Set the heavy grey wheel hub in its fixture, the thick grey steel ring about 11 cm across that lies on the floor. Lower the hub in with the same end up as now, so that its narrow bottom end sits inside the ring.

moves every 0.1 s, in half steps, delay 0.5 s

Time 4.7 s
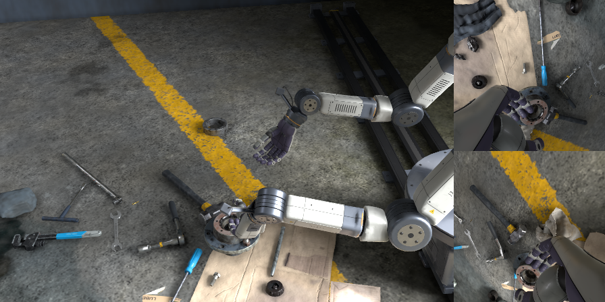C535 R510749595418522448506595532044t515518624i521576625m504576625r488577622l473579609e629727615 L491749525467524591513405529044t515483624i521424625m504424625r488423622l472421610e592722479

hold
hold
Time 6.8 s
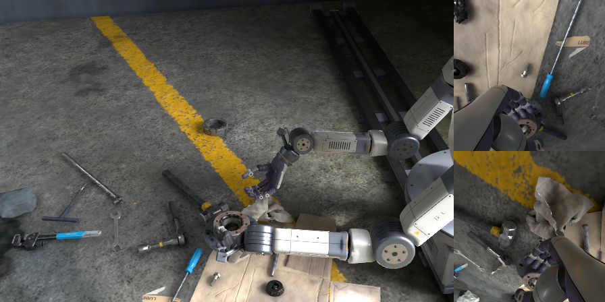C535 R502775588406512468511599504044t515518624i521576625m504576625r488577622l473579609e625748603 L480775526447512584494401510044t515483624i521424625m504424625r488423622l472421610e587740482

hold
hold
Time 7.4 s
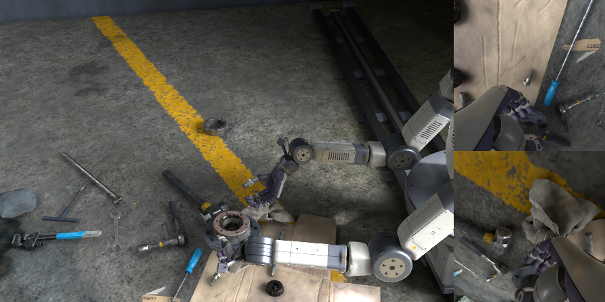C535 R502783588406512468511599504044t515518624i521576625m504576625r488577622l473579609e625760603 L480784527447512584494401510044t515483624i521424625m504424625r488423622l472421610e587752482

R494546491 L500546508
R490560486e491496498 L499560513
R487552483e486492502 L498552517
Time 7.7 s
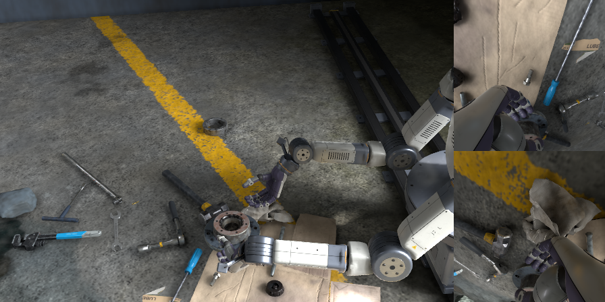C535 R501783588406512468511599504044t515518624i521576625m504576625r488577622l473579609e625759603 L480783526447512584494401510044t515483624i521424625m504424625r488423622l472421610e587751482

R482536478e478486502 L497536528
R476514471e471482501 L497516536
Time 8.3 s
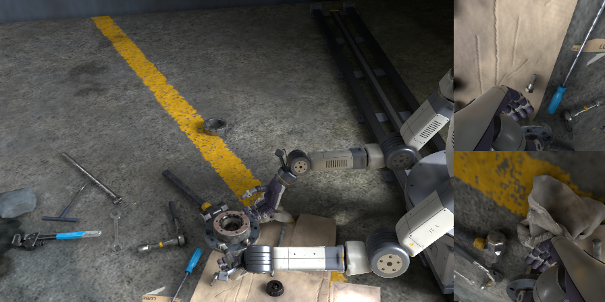C535 R499795585406512468511599504044t515518624i521576625m504576625r488577622l473579609e624759603 L480795529447512584494401510044t515483624i521424625m504423625r488423622l472421610e586751484

R490500486 L499500519
hold
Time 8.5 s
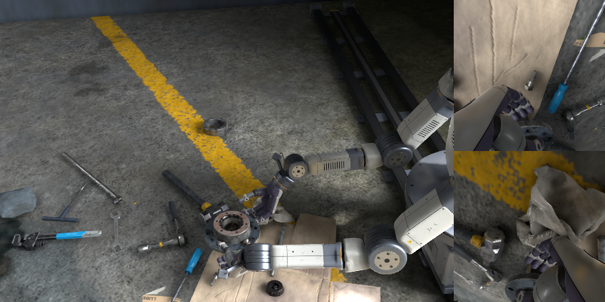C535 R497795582406512468511599504044t515518624i521576625m504576625r488577622l473579609e621757603 L479795533447511584494401510044t515483624i521424625m504423625r488423622l472421610e585750487

hold
R500500500 Ll500501499
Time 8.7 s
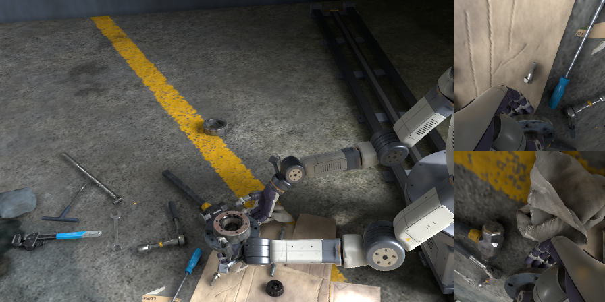C535 R493795578406512468511599504044t515518624i521576625m504576625r488577622l473579609e617754602 L479795538447512584494401510044t515483624i521424625m504423625r488423622l472421610e585750489

hold
Rt500512500i500488500m500489500r500488500 Lt500488500i500512500m500512500l500499500
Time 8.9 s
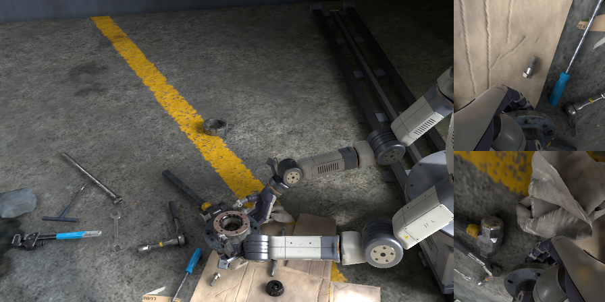C535 R491795576406512468511599504044t515518624i521576625m504576625r488577622l473579609e614752602 L479796541447512584494401510044t515483624i521424625m504423625r488423622l472421610e585749491

R498496501e496496507 L500496506
R498492499t500512500i500488500m500488500r500494500e495494512 L500492506t500489500i500512500m500512500
R496482499t500500499i500500499m500502499r500497499e495494514 L500484506t500500499i500502499m500500499r500501500
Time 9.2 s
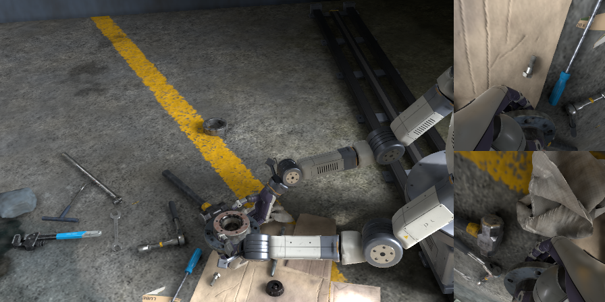C535 R491795576406512468511599504044t515518624i521576625m504576625r488577622l473579609e613752601 L479796541447512584494401511044t515483624i521424625m504423625r488423622l473421609e584749491

R495476497t501509496i500495497m500500498r500495498l500499500e496494509 L498478507t501491496i499507497m500502497r500502500
R493472498t502522491i499487495m500495497l500498500e497496505 L496472507t502478491i499515494m500506496r500504499l500501500
R493468498t504530486i499479493m500489496e498498501 L496466507t503469487i499521493m500511496r500505499l500502500
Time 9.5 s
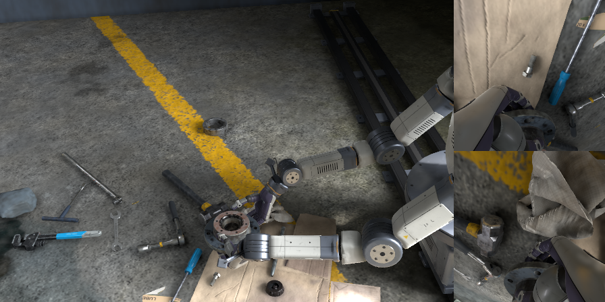C535 R491795576406512468511599504040t515519624i521574625m504574625r488575622l473579609e613752601 L479795541447512584494401511040t515481624i521426626m504425626r488423622l473421609e584749491

R494458500t503522490i499479494r501492498l500498500e498498501 L496454507t503478490
R494440500t502512494i499476493m501486496l500497500e501498502 L494438508502498501500t502487494i499524493m500514496r500505499l500503500
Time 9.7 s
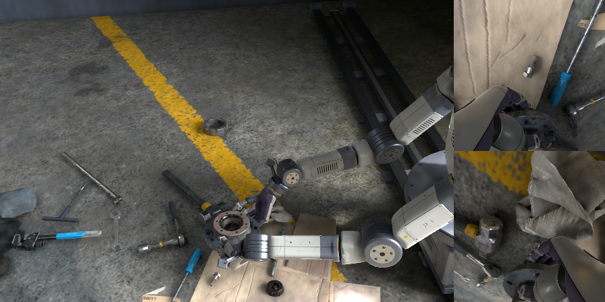C535 R492796576406513468512599505025t515529624i521568626m504568626r487571623l473579609e613751603 L480796541447513584493401511026t515472624i521431626m504431626r488423622l473420609e584749491

R492424500t501510496r500493498e500498500 L492418508
R496400507497498505500r500493498e501500504 L495400514503496503500r500505499e499500490
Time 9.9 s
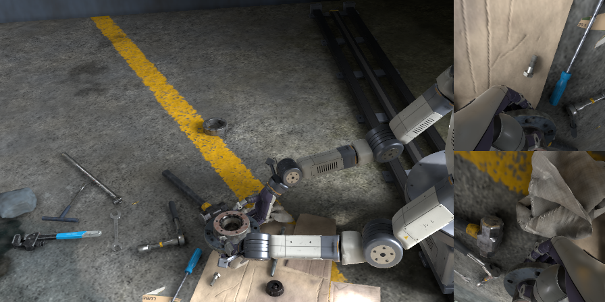C535 R492795576406513468512599505028t515529623i521572626m504572626r487574623l473579609e613751604 L480796541447513584493401511028t515471623i521429626m504428626r488422622l473419609e585750491

R503392518l500497500e505500517 L506384521503496503500l500504501e501500479
R509392533497496503500r500494498e507500535 L516382537503494503500e501502473
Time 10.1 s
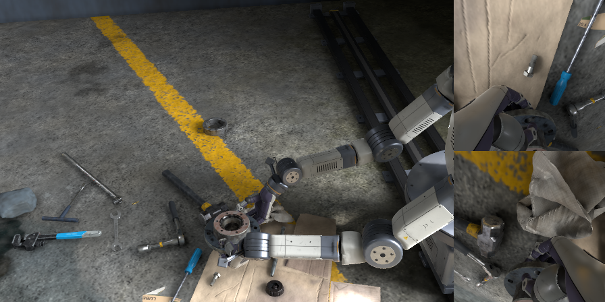C535 R491795576406514468513599505010t517547617i521572625m504572625r487574622l473578609e613751604 L480796542447513584493401511009t517453617i521430625m504429625r488423621l473420609e585750491

R514404546497494503500t502510494l500497500e509498547 L522388550505494503500e501502487
R521416556497492503500l500497500e514498552 L531410560504492501500l500502500e506506509
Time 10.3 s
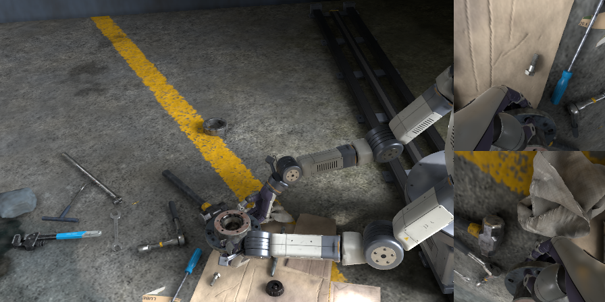C535 R492793576406515468514599506008t517549616i521572625m504573625r488575622l473578609e613751604 L480794542447514584492401512008t517451616i521428626m504428626r488422621l473419609e586750491

R525428562497492503500e519498555 L535420567504492501500e511508526
R525434562497492505500e518496553 L536428565502492501500e513508532
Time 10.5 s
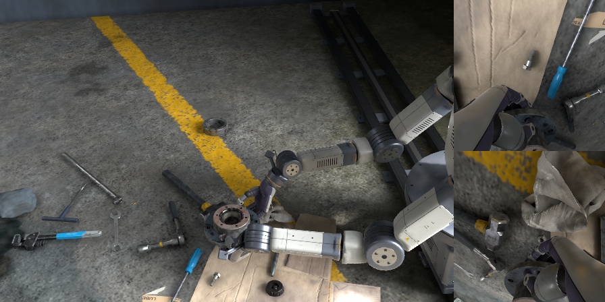C535 R492787577407514467513599506008t517550617i520572626m504573626r487575622l473577609e614751604 L480788542446514583492401512007t517451617i521429626m504429626r488423621l473420609e586751490

R521446554497492505500r501495499e517496547 L530438558502492501500l500503500e511506532
R514458536l499497501e510496530 L520452542504494501500e507504525
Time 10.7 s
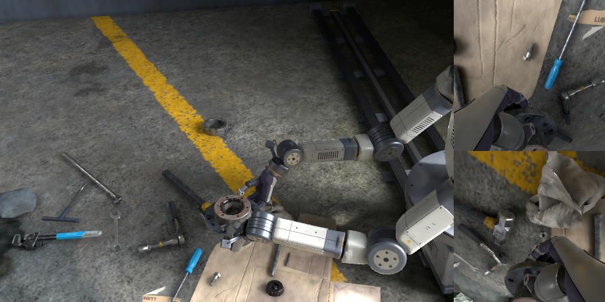C535 R493778580407514466513599506008t517550617i520572626m504572626r487575622l473576609e614752607 L482779545444514582493401512007t517451617i521429626m504429626r488423621l473421609e587752487

R507468517e504496514 L508464523e501500512
Rr500495499e499496502 Ll500503500e499498504
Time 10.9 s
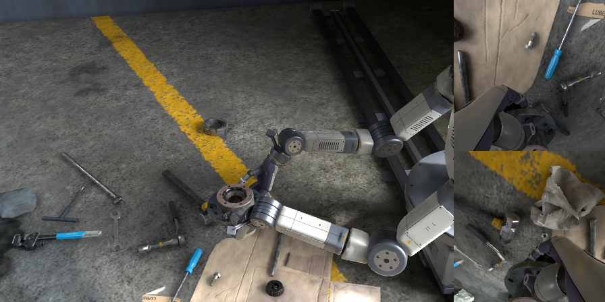C535 R495772585408514463513599506008t517550617i520572626m504572626r487575622l473575609e616752613 L485773550443514581492401511007t517451617i521429626m504429626r488423621l473422609e588753487

L499474502502498501500
hold
